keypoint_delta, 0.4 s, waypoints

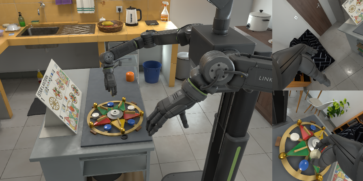R -137 698 1124, -5 98 17, 28 18 -94, 24, tips 12 19 104, 19 56 105, 5 56 105, -8 36 47, -18 35 42. L 83 403 474, 0 100 0, 99 0 10, 81, tips 13 10 103, 18 -89 104, 3 -90 105, -11 -90 102, -24 -88 86. Base. Camera 830, 0 52 85, 100 0 0

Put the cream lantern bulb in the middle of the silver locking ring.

R518534419483503475491498512t502522493i499489496m500488495r500499500l501499500 L500500499500501500500500500t500500500 B500500500
